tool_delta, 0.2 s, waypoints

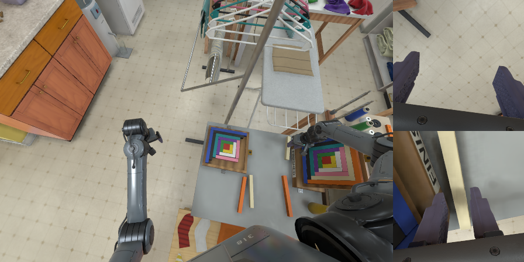R 597 913 257, 0 100 0, -96 0 28, 30. L -229 735 216, 0 100 0, -91 0 -41, 94. Base. Camera 1863, 0 93 36, 100 0 0

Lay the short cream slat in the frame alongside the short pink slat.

R501500513500500500500 L500500500 B500500500
